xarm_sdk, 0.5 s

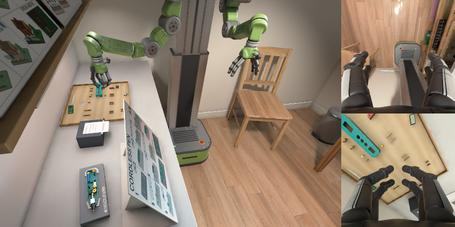R 195 -616 137, 0 0 -100, 61 80 0, 17, tips 19 -16 147, 18 17 146, -18 16 147, -18 -16 147. L 347 171 253, 0 0 -100, 0 -100 0, 126, tips 18 74 147, 18 -74 147, -18 -74 147, -18 74 147. Base. Camera 1220 -461 734, -75 20 -63, 21 98 5
right.set_servo_cartesian([195.5, -616.2, 136.9, 179.9, 0.0, 142.7])
right.set_gripper_position(113)
right.move_thumb(18.7, -16.3, 146.7)
right.move_index(18.4, 16.5, 146.3)
right.move_middle(-18.4, 16.1, 146.8)
right.move_ring(-18.4, -16.3, 146.9)
left.set_servo_cartesian([346.8, 171.3, 253.4, -179.9, 0.0, 0.0])
left.set_gripper_position(850)
left.move_thumb(18.4, 74.0, 146.6)
left.move_index(18.4, -74.1, 146.5)
left.move_middle(-18.4, -74.1, 146.5)
left.move_ring(-18.4, 74.1, 146.5)
base.move(0.0, 0.0, 0.0)

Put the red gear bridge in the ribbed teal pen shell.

right.set_servo_cartesian([106.2, -597.4, 107.9, 179.9, 0.5, 165.1])
right.set_gripper_position(111)
right.move_index(18.4, 16.7, 146.3)
right.move_middle(-18.4, 16.2, 146.8)
right.move_ring(-18.4, -16.4, 146.8)
left.set_servo_cartesian([347.2, 171.6, 253.2, -179.9, 0.0, 0.0])
base.move(0.2, 0.1, 0.0)
